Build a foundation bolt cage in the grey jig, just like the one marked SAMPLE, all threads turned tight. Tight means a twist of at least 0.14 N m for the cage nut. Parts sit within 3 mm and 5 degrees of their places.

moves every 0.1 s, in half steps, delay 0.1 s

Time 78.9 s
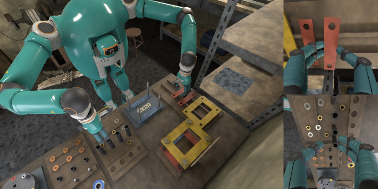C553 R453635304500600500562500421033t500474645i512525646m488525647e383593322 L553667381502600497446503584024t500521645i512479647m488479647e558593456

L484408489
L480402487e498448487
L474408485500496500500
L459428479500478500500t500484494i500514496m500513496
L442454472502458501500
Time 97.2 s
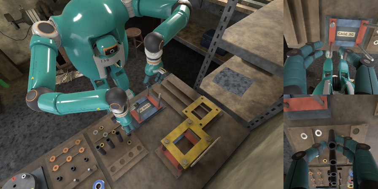C553 R476653318500600500562500421017t500483645i512517646m488517646e402604326 L511633368502600505421505439036t500527646i512474647m488474646e547575430

Rt500500501i500501500m500496500
Rt500505498i500497499m500497499
Rt500512495i500492497m500493497
R500498500 L503502499500502500500t500503500i500497500m500497500
R500486500i500491497 L517502498500512500500
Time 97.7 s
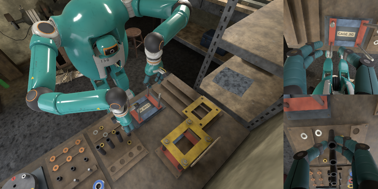C553 R476653318500600500562500421012t500486645i512516646m488514646e402604326 L511634368502600505421505439036t500527646i512474647m488474646e547575430

R502468501i500490497m500493498 L534504496500526500500
R504454505e505470496 L556506494500542500500
R509444509t500511496i500489497 L572510490499554502500
R516430516t500512495i500488496m500492497e518452496 L579510489497560501500
R525418525t500514494i500487495m500491497e525428496 L579512489498560499500
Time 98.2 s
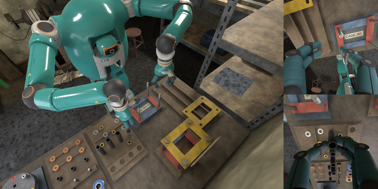C553 R477642320500600500562500421011t500487645i512516647m488513646e404598325 L525635367503600503405504470041t500530646i512471647m488471646e549577434

R527408529t500514493m500490496e528416499 L579508489498560499500
R529408530m500491496e529416505 L578510491500562500500
R535418536t500514494e537428512 L578510491500562500500
R545430543e545434518 L579510489498562499500
R556456556e557454525 L579510489498562499500
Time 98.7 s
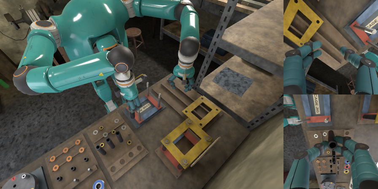C553 R486619329500600500562500421010t500487645i512516647m488513646e412578326 L546638364503600501404503527041t500530646i512471647m488471646e551579437

R566484567i500486494m500492497 L578512491498562499500
R570500571 L571516492498564499500
R571502569 L562524491498560499500
R566502567 L550542493500544500500
R558502560 L538562494500524500500
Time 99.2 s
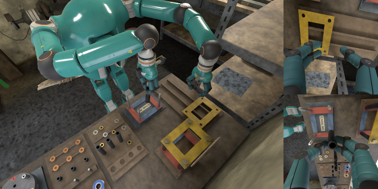C553 R504616347500600500562500421010t500487645i512516646m488512646e430572335 L566643361502600498433503574041t500530646i512471647m488471646e551582436

R544502545 L523576497498510499500
R529502530 L508582498
R513500514 L501568498
L498544499
R500498500 L500520500
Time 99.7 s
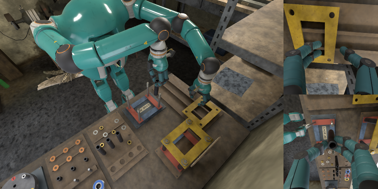C553 R513616356500600500562500421010t500487645i512516646m488513646e441572343 L570662361502600497438503579041t500530646i512471647m488471646e548592433

R500500500 L500506500
hold
hold
R512502507499500497500
R523504513498500495500
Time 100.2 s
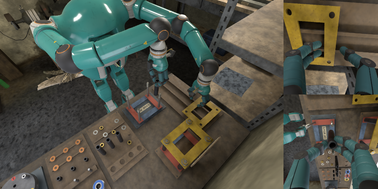C553 R513616356500600500562500421010t500487645i512516646m488513646e441572343 L570664360502600497438504579041t500530646i512471647m488471646e548593433

R523508515
R516510511499500497500
R509512505499500497500
R500514500e497500496
R498514499
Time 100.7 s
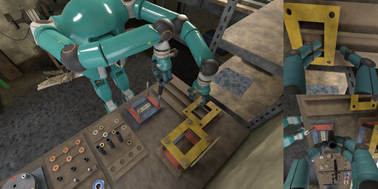C553 R518619359503600499562497421010t500487645i512516646m488513646e444573345 L570664361502600497438504579041t500530646i512471647m488471646e548593433

R501512498
R502508501
hold
hold
hold
R500510500
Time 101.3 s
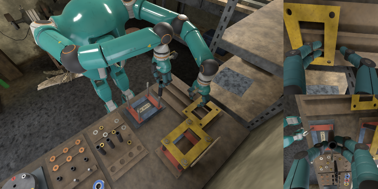C553 R518622358504600499562497421010t500487645i512516646m488513646e443574345 L570664361502600497438504579041t500530646i512471647m488471646e548593433

R500524500
R500546500
R500562500
R498574499
R500574500
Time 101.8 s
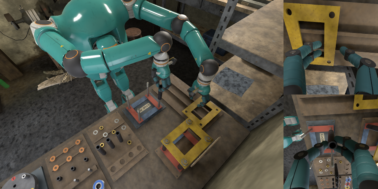C553 R518631358503600499562497421010t500487645i512516646m488513646e443579344 L570664361502600497438504579041t500530646i512471647m488471646e548593433

R500564500
R500552500t500511495i500489495m500495498
R500538500t500504499i500496499m500498500
R500524500t500499500i500501500m500501500
R500512500t500498500i500502500m500502500
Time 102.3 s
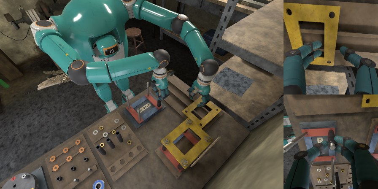C553 R518647358503600499562498421011t500487645i512516646m488513646e443589344 L570664361502600497438504579041t500530646i512471647m488471646e548593433

Rt500497500i500503500m500503500
Rt500496500i500504500m500504500
Rt500493500i500506500m500507500
Ri500503500
Ri500501500
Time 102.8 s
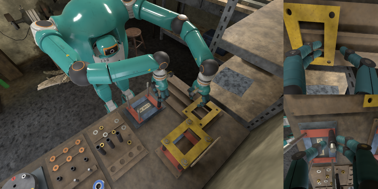C553 R518649359503600499562497421022t500481645i512521647m488518646e443590344 L570664361502600497438504579041t500530646i512471647m488471646e548593433

R500496500
R500482500t500499500e500484500
R499466497t500497500i500502500m500503501e499474497
R496442495
R487430490m500502500
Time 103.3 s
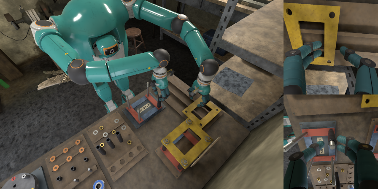C553 R518645358504600499562497421029t500477645i512523647m488522646e443587344 L570664360502600497438504578041t500530646i512471647m488471646e548593433

R464446466
R439478441501500503500
R427498430
R425502429501500503500e427498455
R425502429e427496459
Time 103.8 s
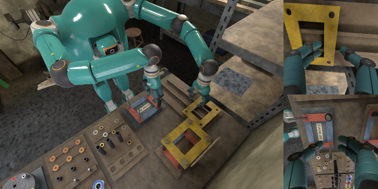C553 R506635347503600499562498421033t500475645i512524647m488524646e431582335 L570664361502600497438504579041t500530646i512471647m488471646e548593433

R425502429501500503500e425498465
R425504429e428500469
R428504428501500503500
R427512430
R428518432
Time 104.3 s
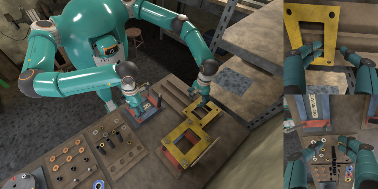C553 R485636327501600500562499421033t500475645i512525647m488524646e411582325 L570664361502600497438504579041t500530646i512471647m488471646e548593433

R434526438
R442530445499500502500
R457524458
R474516472
R489508487
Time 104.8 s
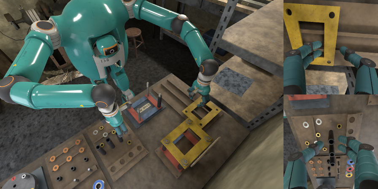C553 R469642312500600500562500421033t500475645i512525647m488524646e395585322 L570664361502600497438504579041t500530646i512471647m488471646e548593433

hold
hold
R496514503
R494528506
R494534506
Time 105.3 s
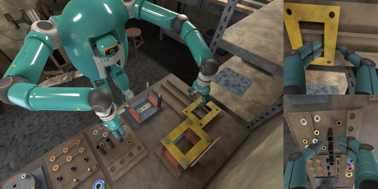C553 R467644310500600500562500421033t500475645i512525647m488524646e393586322 L570664361502600497438504579041t500530646i512471647m488471646e548593433

R498534503t500503500i500496500m500497500e497510501
R499532502t500504499i500497499m500498500e499508502
R499524502t500503500i500497500m500498500
R499514502t500504499i500496499m500497499
R500506500t500509497i500492498m500493498
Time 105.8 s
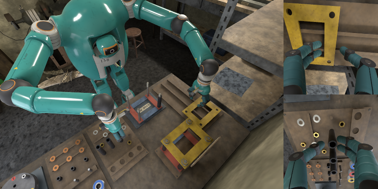C553 R466652311500600500562500421027t500478645i512522646m488522646e393589322 L570664361502600497438504578041t500530646i512471647m488471646e548593433

Rt500501500i500499500m500499500
Rt500497501i500502501
Rt500500502i500499501m500499501
Ri500496501m500497501
Rt500504500i500495500
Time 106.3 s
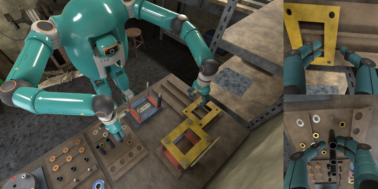C553 R466653311500600500562500421022t500480645i512519647m488520646e393589322 L570664361502600497438504579041t500530646i512471647m488471646e548593433

Rt500505500i500495500m500496500
Ri500496500m500495500
Rt500503499i500497499m500497499
Rt500508496i500492496m500493497
Rt500514493i500488494m500490495
